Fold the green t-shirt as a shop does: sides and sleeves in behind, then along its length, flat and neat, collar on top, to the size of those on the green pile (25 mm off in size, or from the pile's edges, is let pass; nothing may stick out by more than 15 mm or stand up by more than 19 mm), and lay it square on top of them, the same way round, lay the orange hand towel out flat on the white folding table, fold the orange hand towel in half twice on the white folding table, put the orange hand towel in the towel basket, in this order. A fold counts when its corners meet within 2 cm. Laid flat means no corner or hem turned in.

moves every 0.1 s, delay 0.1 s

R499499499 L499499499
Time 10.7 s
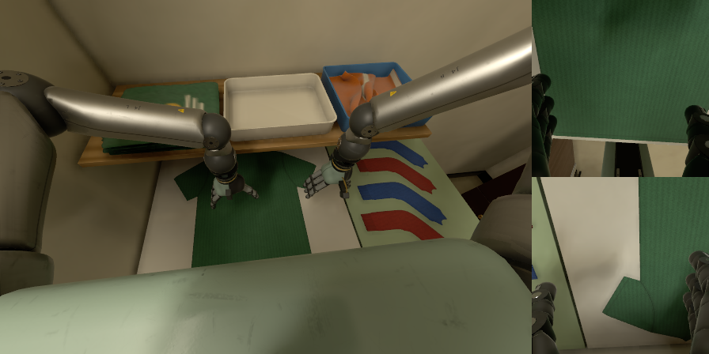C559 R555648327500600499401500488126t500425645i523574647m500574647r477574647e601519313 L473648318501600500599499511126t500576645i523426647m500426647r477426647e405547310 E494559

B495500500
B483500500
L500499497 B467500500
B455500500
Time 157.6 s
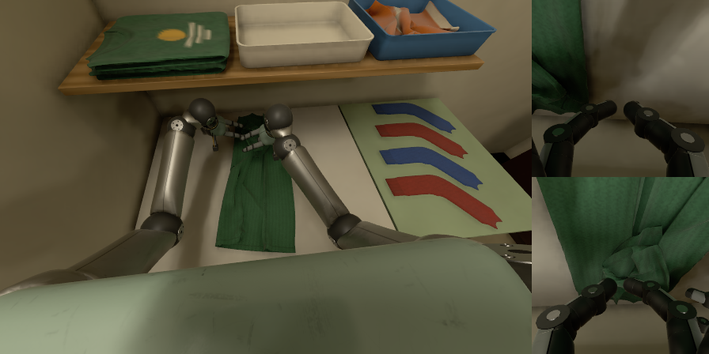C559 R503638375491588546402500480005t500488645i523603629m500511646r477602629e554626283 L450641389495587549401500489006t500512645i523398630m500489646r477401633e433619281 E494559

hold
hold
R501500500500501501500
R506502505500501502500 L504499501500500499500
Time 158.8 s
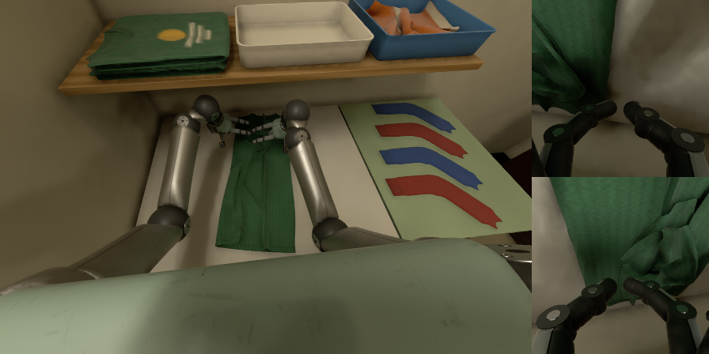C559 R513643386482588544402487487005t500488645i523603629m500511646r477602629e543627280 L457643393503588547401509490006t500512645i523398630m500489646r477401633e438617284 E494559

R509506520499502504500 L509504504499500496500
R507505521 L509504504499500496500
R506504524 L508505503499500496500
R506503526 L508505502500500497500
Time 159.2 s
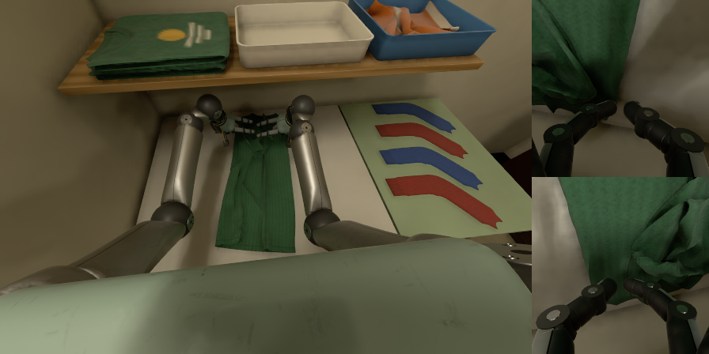C559 R517646397479588543402482490005t500488645i523603629m500511646r477602629e537622286 L461645396509589546402516489006t500512645i523398630m500489646r477401633e440615286 E494559

R505503527 L508506502500500498500
R504503527 L507508501
R503503525e496482522 L507508501
R502504523 L506508500
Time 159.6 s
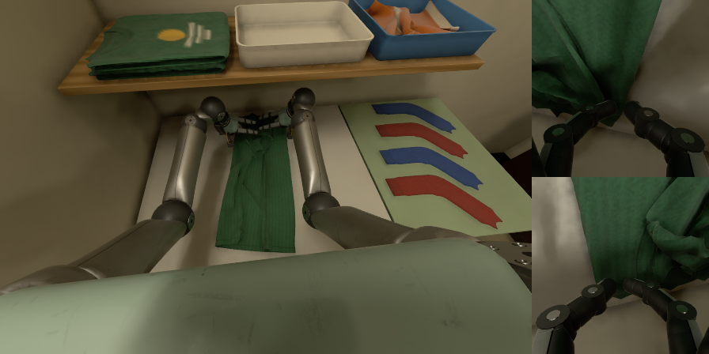C559 R518648409479588543402482490005t500488645i523603629m500511646r477602629e536615295 L465649397511588545402517489006t500512645i523399630m500489646r477401633e440615286 E494559

R501504520 L504508500
R500505517 L504509500
R500506514 L504510500
R500509511 L504510500
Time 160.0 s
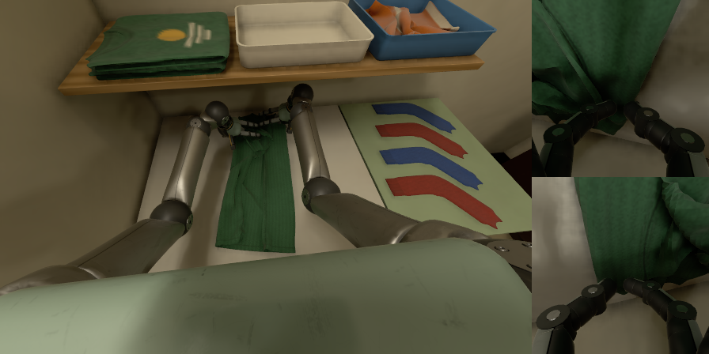C559 R519651417480588543402482490005t500488645i523603629m500511646r477602629e536609302 L467653397511588546402517489006t500512645i523399630m500489646r477401633e439615286 E494559

R500512508 L503509500
R499514507 L503509500
R499515505 L503508499
R500509503 L502505499
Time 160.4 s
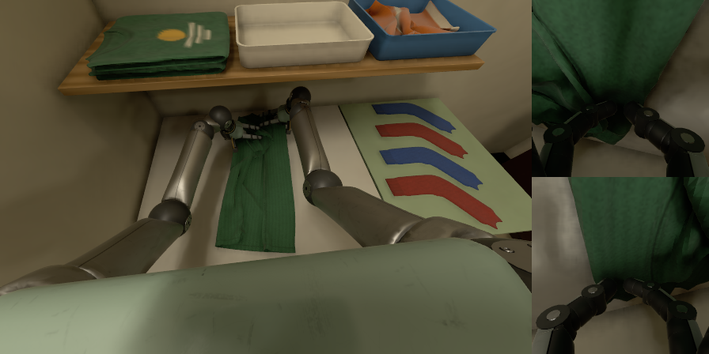C559 R518657421480588543402482490005t500488645i523603629m500511646r477602629e536607305 L468657398511588546402517489006t500512645i523399630m500489646r477401633e438615286 E494559

R500502500
hold
R500499498
hold
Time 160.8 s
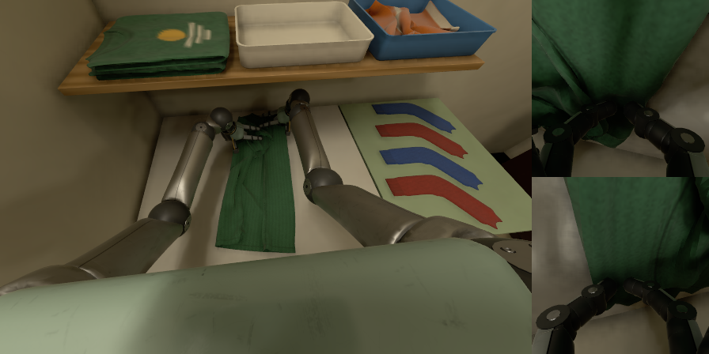C559 R518659421480588543402482490005t500488645i523603629m500511646r477602629e537606306 L468658398511588546402517489006t500512645i523399630m500489646r477401633e438615286 E494559

hold
R501499499
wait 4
L500500500
R500500499
R500501500 L500501500
hold
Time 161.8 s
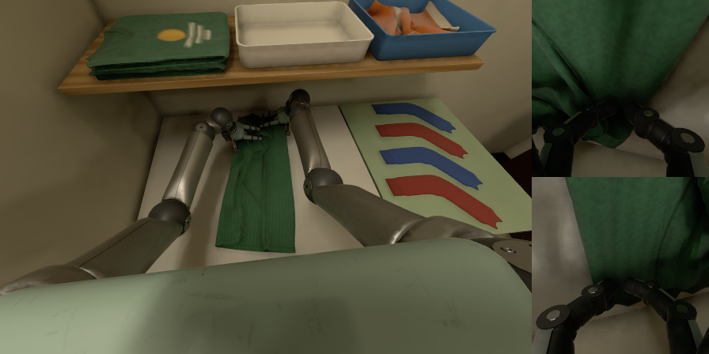C559 R518659422480588543402482490005t500488645i523603629m500511646r477602629e537606306 L468659398511588546402517489006t500512645i523399630m500489646r477401633e438615287 E494559

R500500499 L500501500
R500501499
L500501500
R500500500
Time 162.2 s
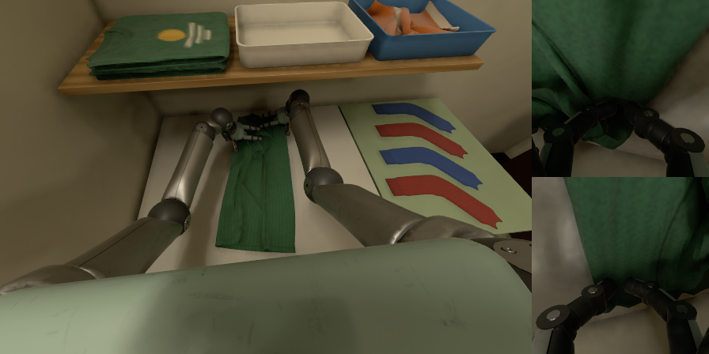C559 R518660422480588544402482490005t500488645i523603629m500511646r477602629e537605306 L468659399511588546402517489006t500512644i523399630m500489646r477401633e438615287 E494559

R500501500 Lt500501501
R500501500
hold
hold
R500501499t500499501
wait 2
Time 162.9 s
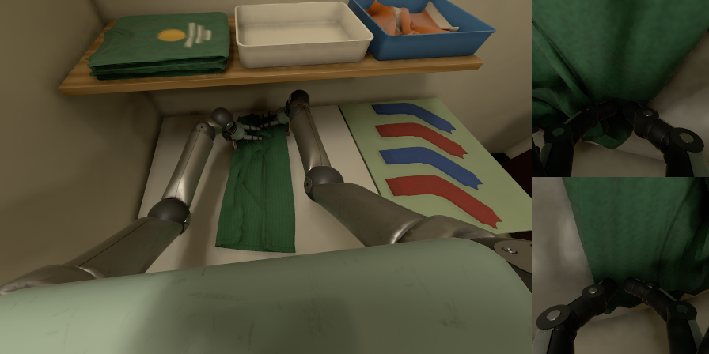C559 R518660423480588544402482490004t500488645i523603629m500511646r477602629e537605307 L468659399511588546402517489005t500512645i523399630m500489646r477401633e438615287 E494559

Rt500498501 L500501499t500502501
L498501499
L496502499
R499501499 L494502499
Rt500497501 L494502498
L494502498
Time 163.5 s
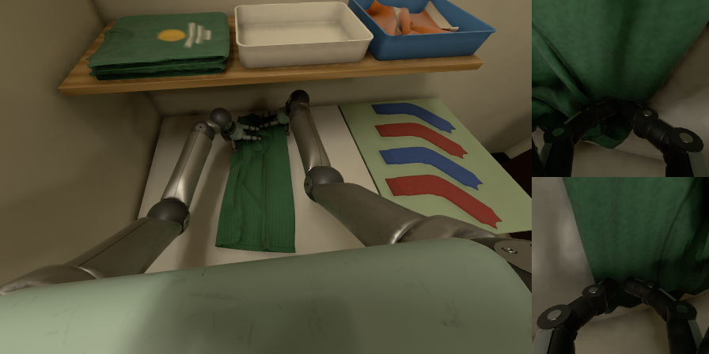C559 R518660423480588544402482490004t500488645i523603629m500511646r477602629e537605307 L467659399511588546402517489005t500511645i523399630m500489646r477401633e437615287 E494559

L494502498t500504501
R500501499 L494502499
L495502499
L495502498t500505502
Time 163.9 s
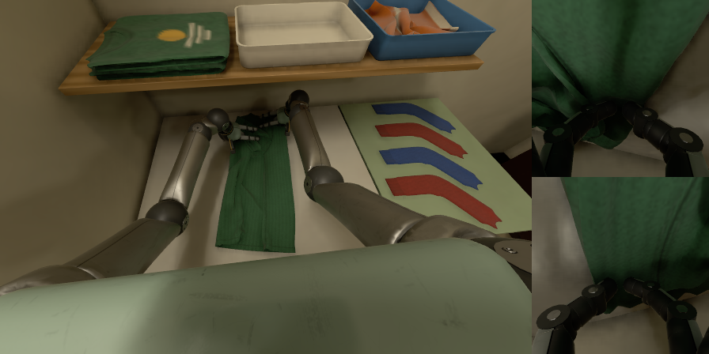C559 R518660423480588544402482490005t500488645i523603629m500511646r477602629e537605307 L464659399511588546402517489004t500511644i523399630m500489646r477401633e436615287 E494559

Rt500497501 L494502498
L494503498t500505502
L494503498t500506502
L494503498
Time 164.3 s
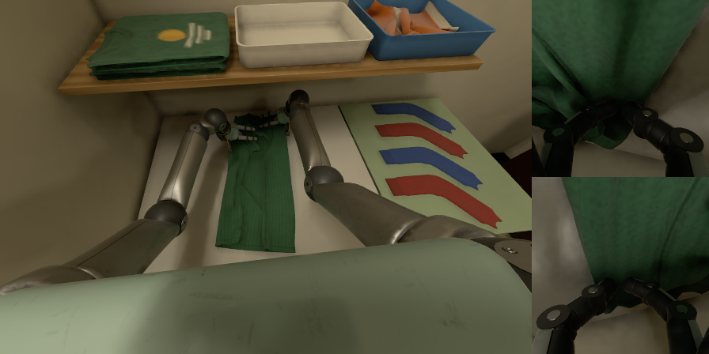C559 R518660423480588544402482490005t500488645i523603629m500511646r477602629e537605307 L463660399511588546402518489004t500511644i523399630m500489646r477401633e435615286 E494559

Rt500497502 L494503498t500506503
L495503498t500507503
R500502499 L495503498
Rt500496501
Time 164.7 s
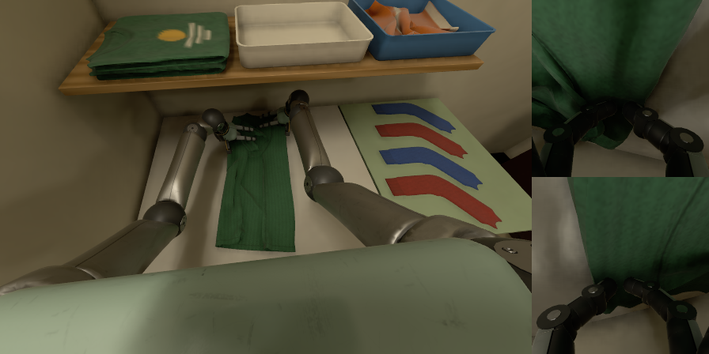C559 R518660423480588544402482490005t500488645i523603629m500511646r477602629e537605307 L461659399511588546402518489005t500511644i523399630m500489646r477401633e435615286 E494559

Lt500507503
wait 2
Lt500508502
Re496496503
Rt500496502
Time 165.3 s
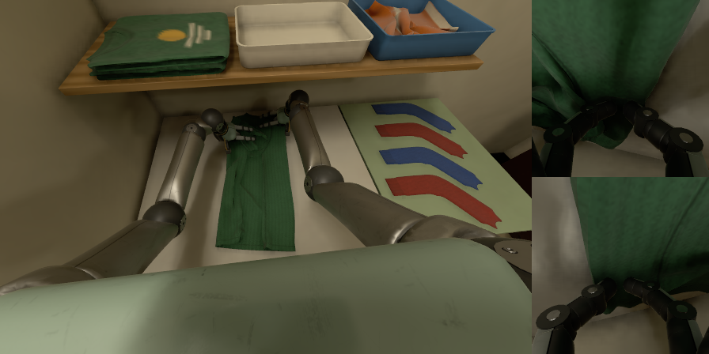C559 R518660423480588544402482490005t500488645i523603629m500511646r477602629e537605307 L460659399511588546402517489005t500512645i523399630m500489646r477401633e435615286 E494559

R499499499e495495502 L499502499
R500492498 L501499499t500508503
R500485497 L502496499
R500480496t500499500 L501492498
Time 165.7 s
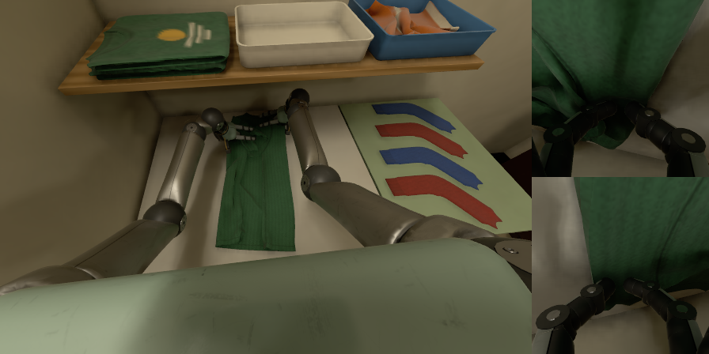C559 R518658422480588543402482490008t500485646i523603629m500511646r477602629e535604307 L461659398511588546402517489008t500515645i523399630m500489646r477401633e435615286 E494559

R500479494t500502499 L500489498t500504501
R501483493 L500487498t500499499
R502487492 L501486498t500495498
R502490491t500502499 L501487498t500494498
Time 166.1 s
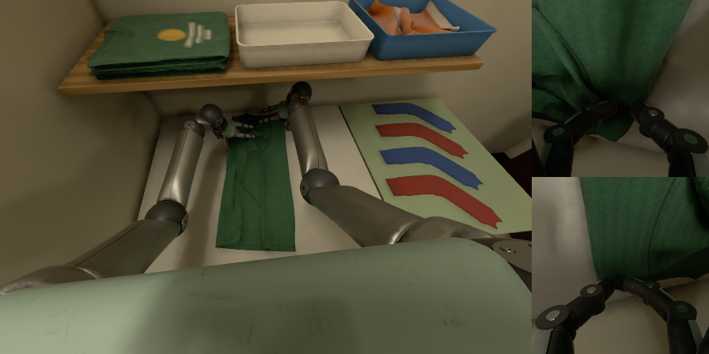C559 R518650420480588544402482490007t500486646i523603629m500511646r477602629e534606305 L461654398511588546402517489012t500518647i523399630m500489646r477401633e436615286 E494559

R502491489501500500500 L501488498
R502492487 L500488497
R503492485501500500500 L501489496
R504492483 L502490495500500501500
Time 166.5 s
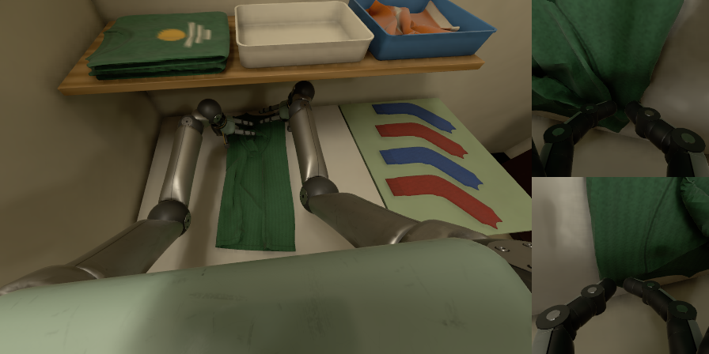C559 R519647415480587545402482490006t500487645i523603629m500511646r477602629e534610301 L461650397511588546402517489007t500514645i523399630m500489646r477401632e438615286 E494559

R506493481 L502490493501500501500
R507494480501500500500 L502491491501500501500
R506494478 L503491490
R506495477 L504491489500500501500
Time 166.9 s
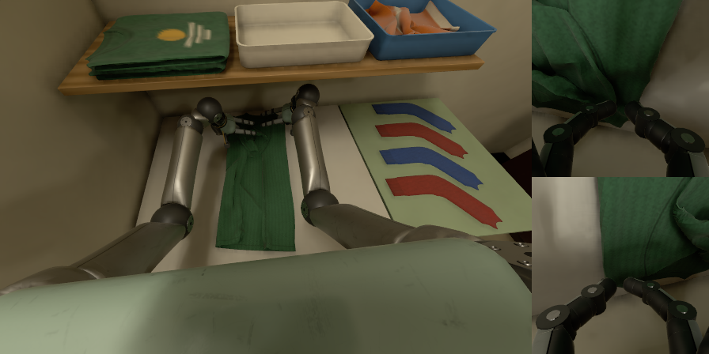C559 R522644407480587546402483489006t500487645i523603629m500511646r477602629e536615295 L462646394510588547402516489007t500513645i523399630m500489646r477401632e440616285 E494559

R507495476 L505492488500500501500
R508496475501500500500 L505493487500500501500
R508497475 L504494487501500501500
R508498475 L504495487
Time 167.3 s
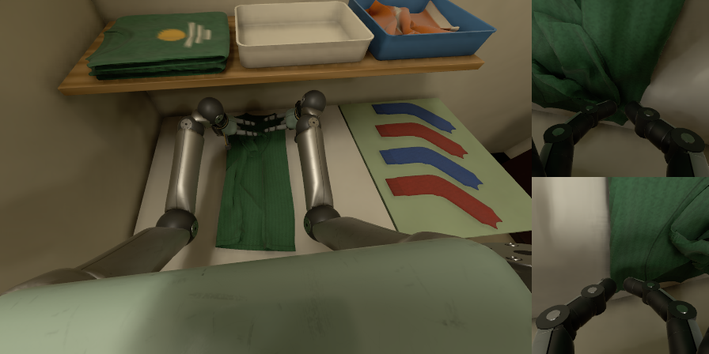C559 R525642396480586547402483489006t500487645i523603629m500511646r477602629e538623284 L464643389508588547402515490007t500513645i523399630m500489646r477401632e443619281 E494559

R508498476 L504495487
R508498475500500501500 L504496487500500501500
R508498476 L505497487
R507499475501500500500 L505497486
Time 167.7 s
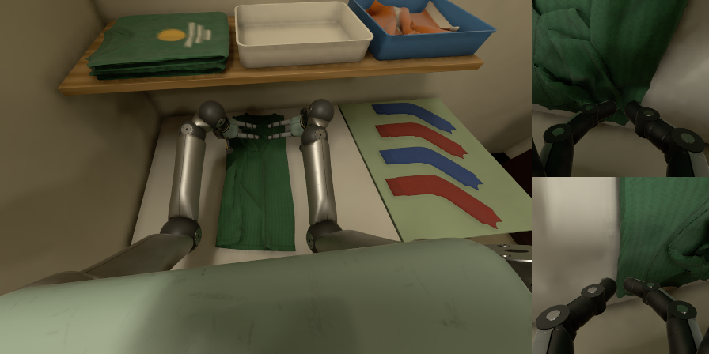C559 R528642387479586547402482489006t500487645i523603629m500511646r477602629e539627278 L465641384507588547402514490007t500513645i523399630m500489646r477401632e445621278 E494559

R506499479 L504498488
R504499488
L500499498
hold
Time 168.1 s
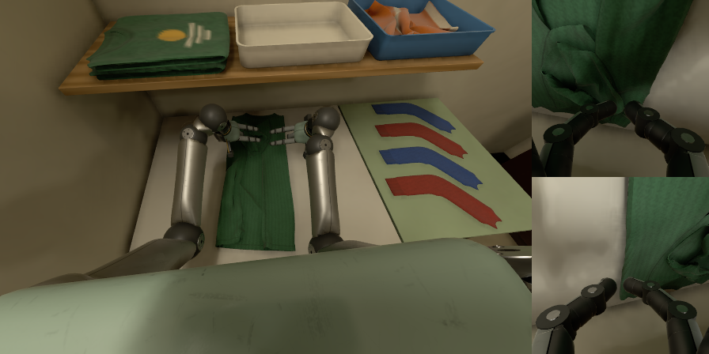C559 R530641380479585548402482489006t500487645i523603629m500511646r477602629e540630271 L466641381507588547402514489007t500513645i523399630m500489646r477401632e447623276 E494559

R499500500
hold
hold
hold
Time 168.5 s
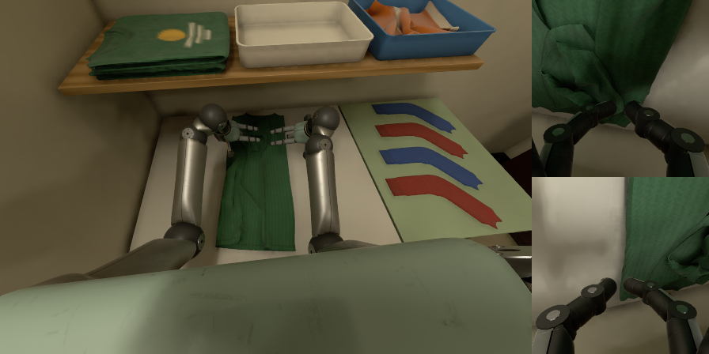C559 R530642380479585548402482489006t500487645i523603629m500511646r477602629e540630271 L466641381507588547402514489007t500513645i523399630m500489646r477401632e447623275 E494559

Re505498507
hold
Re505498509
hold
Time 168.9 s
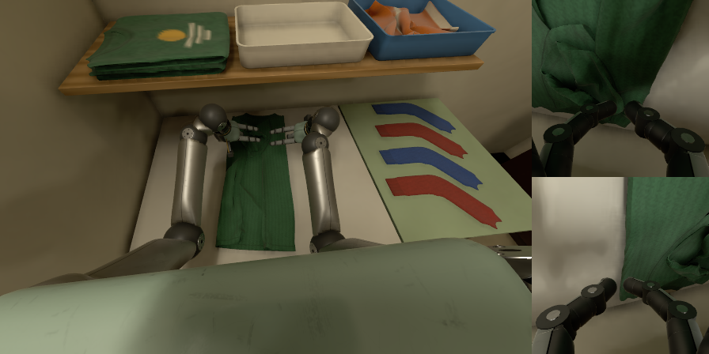C559 R530642380479585548402482489006t500487645i523603629m500511646r477602629e542629273 L466641381507588547402514489007t500513645i523399630m500489646r477401632e447623275 E494559

Re505497510
Re505496512
Re505496512
R498499500t500497500m500503500 L498499498
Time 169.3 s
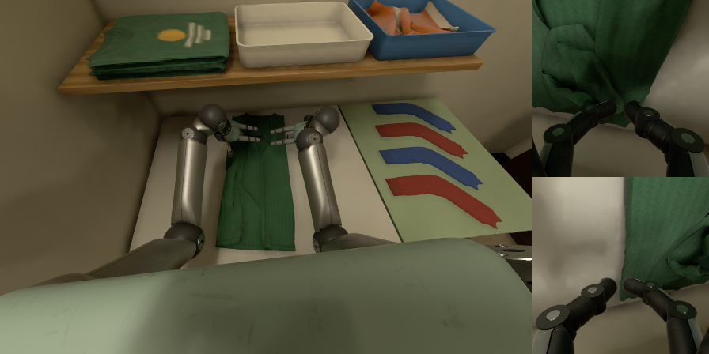C559 R530642380479585548402482489006t500487645i523603629m500511646r477602629e544628277 L466641381507588547402514489007t500513645i523399630m500489646r477401632e447623275 E494559

R490499503499498499500t500494500m500507500e497494511 L493499496500500501500
R484499505499496499500t500491500m500510500e492492513 L488499494500500502500
R481498507499495499500t500489500m500511500e488493512 L484499493
R479499507499495499500t500489500m500510500 L483499492500500502500
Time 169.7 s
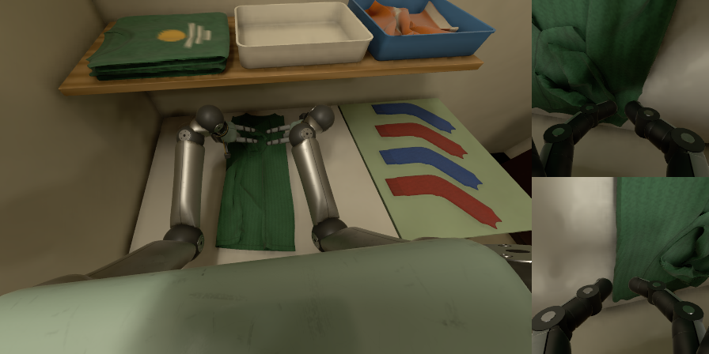C559 R525642382478586546403483485018t500481645i523603629m500518646r477602629e543626280 L463641379506588547401512490007t500513645i523399630m500489646r477401632e446624274 E494559

R479499508499495499500 L484498492
R479500508499495499500 L483499491500499502500
R478500510499494499500t500498500 L481498491500499502500
R479500508499495499500 L480498491500500502500
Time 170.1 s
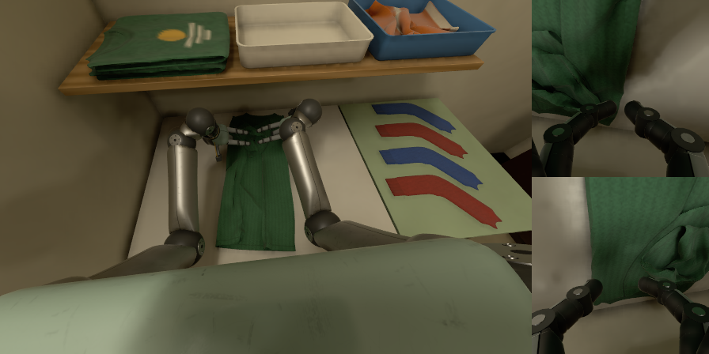C559 R515642387476587542404485477035t500472645i523603629m500526646r477602629e536622285 L454640375503588547401509489007t500513645i523399630m500489646r477401632e447626271 E494559

R488499504500497500500 L480499490500500502500
L482499491500500502500
R501498499 L490498494
L498499497500500501500
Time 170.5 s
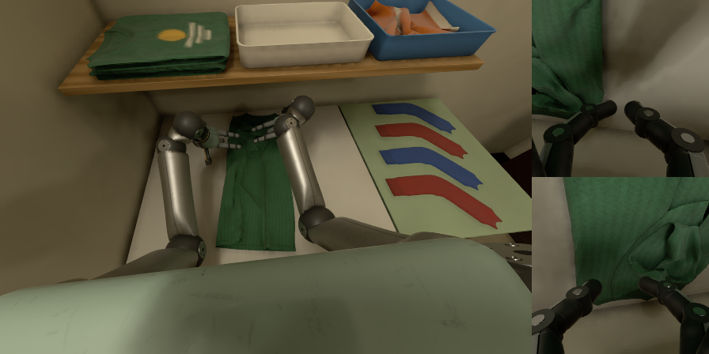C559 R512642388475588541405485474036t500472645i523603629m500526646r477602629e534621286 L447640372501588547401508489007t500513645i523399630m500489646r477401632e448626269 E494559

hold
hold
hold
Le495502498
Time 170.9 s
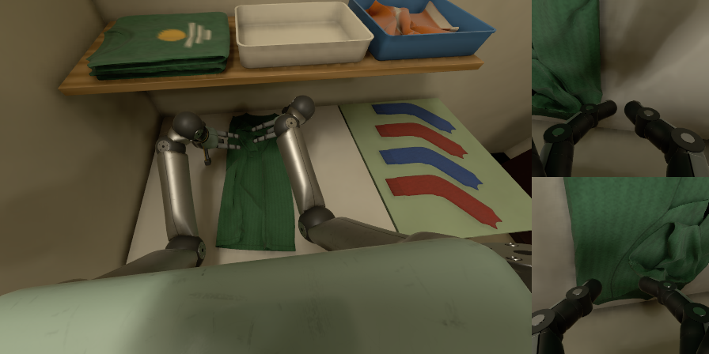C559 R512642388475587541405485474036t500472645i523603629m500526646r477602629e534621286 L447640372501588547401507489007t500513645i523399630m500489646r477401632e448627268 E494559

Le492503495
L500499499e492503494
Le492503495
hold
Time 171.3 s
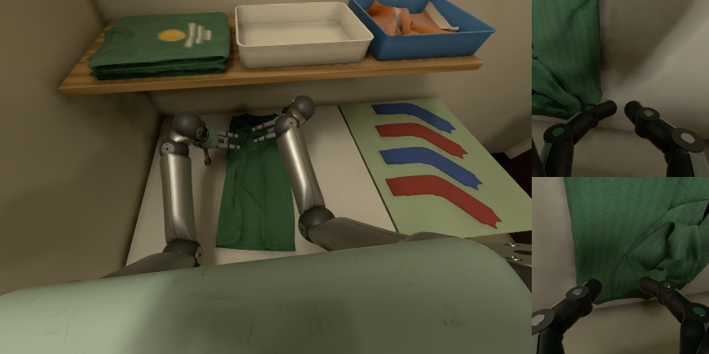C559 R512642388475587542405485474036t500472645i523603629m500526646r477602629e534621286 L447640372501588547401507489007t500513645i523399630m500489646r477401632e446628266 E494559

Le492502496
hold
Le491501498
hold
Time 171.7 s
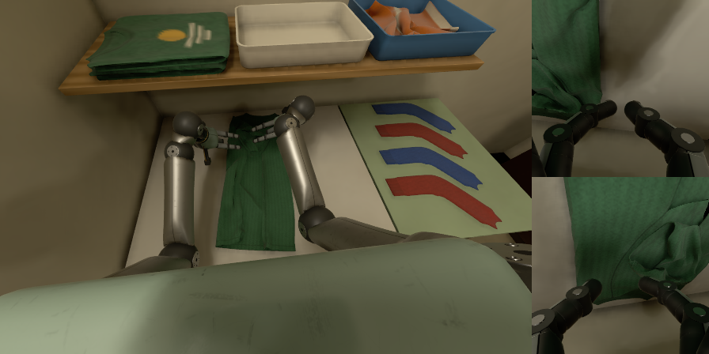C559 R512642388475587542405485474036t500472645i523603629m500526646r477602629e534621286 L447640372501588547401507489007t500513645i523399630m500489646r477401632e443629264 E494559

L498499498e493501499
L492499492
L486499486
L482498482
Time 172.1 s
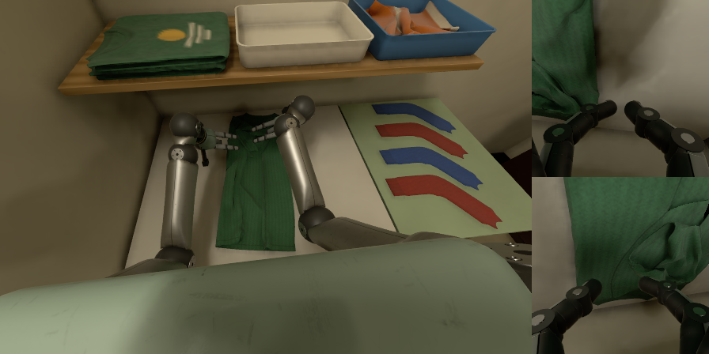C559 R512642388475587541405485474036t500472645i523603629m500526646r477602629e534621286 L444640369501588547401507489007t500513645i523399630m500489646r477401632e441630261 E494559

L480498481500500501500
L479499480
L478499480
L479499481
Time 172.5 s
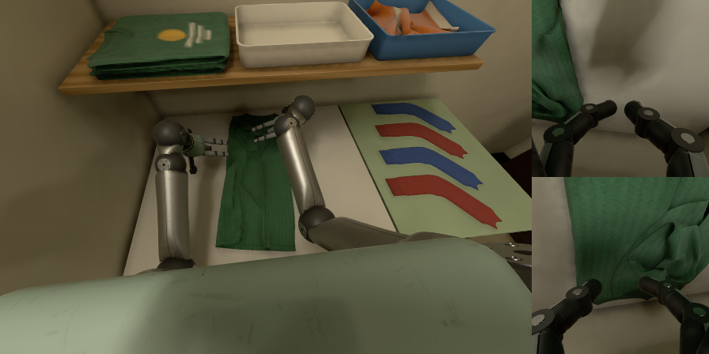C559 R512642388475587541405485474036t500472645i523603629m500526646r477602629e534621286 L434640361500588548401506489007t500513645i523399630m500489646r477401632e444632255 E494559

L480499481
L482499483499499501500
L486499486
L492499492500500501500
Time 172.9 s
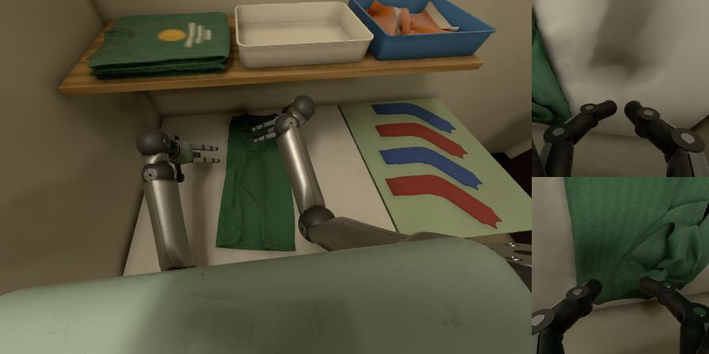C559 R512642388475587541405485474036t500472645i523603629m500526646r477602629e534621286 L427640355500588547401506489007t500513645i523399630m500489646r477401632e446633252 E494559

L498499497
hold
L500499500
hold
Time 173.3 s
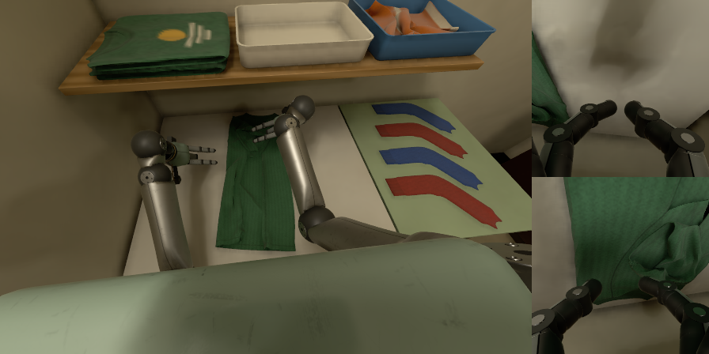C559 R512642388475587541405485474036t500472645i523603629m500526646r477602629e534621286 L426640354499588547401505489007t500513645i523399630m500489646r477401632e447633250 E494559

R500499500
R500498503500500499500
R499498507500500498500
R498498510501500496500e501496507
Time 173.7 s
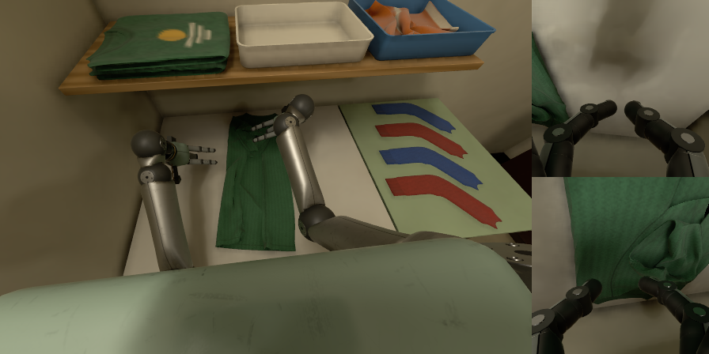C559 R512642390476588542404486474036t500472645i523603629m500526646r477602629e534621287 L426640354499588547401505489007t500513645i523399630m500489646r477401632e447633251 E494559

R497497513502500496500e502497506
R496496516502500496500e502495508
R494495518503499496500e502494510
R491495519503499495500e502493511
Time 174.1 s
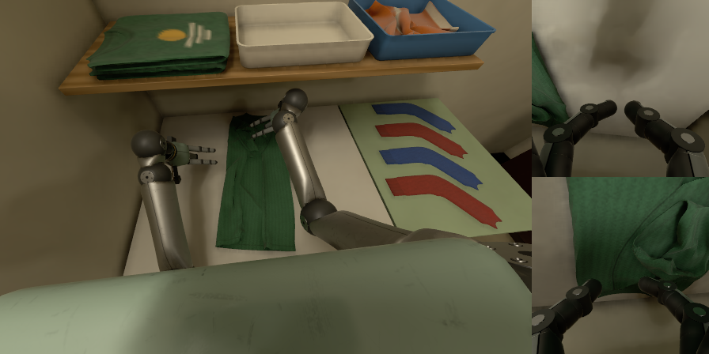C559 R510641396481588543404493474036t500472645i523603629m500526646r477602629e535619290 L426640354499588547401505489007t500513645i523399630m500489646r477401632e447633251 E494559

R488495520504499496500e503492513
R486496520504498496500e503491513
R484497519504498497500e504491513
R482498517504497499500e504490514
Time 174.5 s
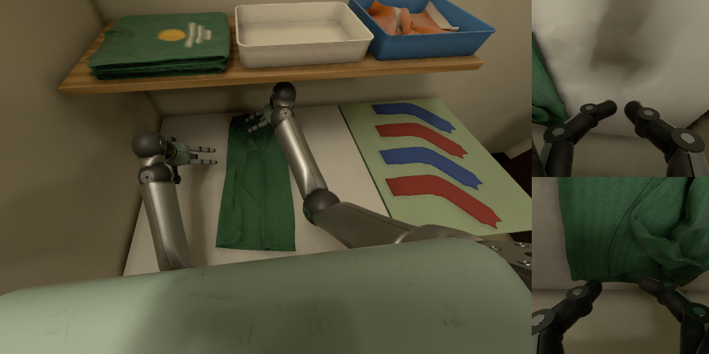C559 R504640405487587547404501472036t500472645i523603629m500526646r477602629e537616295 L426640354499588547401505489007t500513645i523399630m500489646r477401632e447633251 E494559

R481501514503496500500e504490513
R480503511502496501500e505489514
R480505506500496501500e505489514
R482506501499496502500e505489513
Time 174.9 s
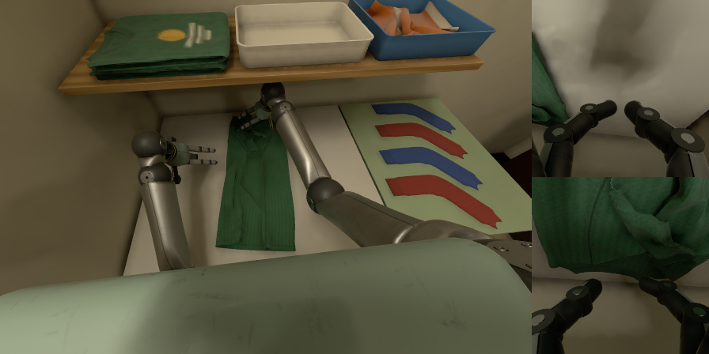C559 R496641411485586549406502467036t500472645i523603629m500526646r477602629e539611301 L426640354499588547401505489007t500513645i523399630m500489646r477401632e447633250 E494559

R483507497498496503500e505488513
R486509494497496503500e505488512
R489510491495496503500e504488511
R492509489494497503500e503489511
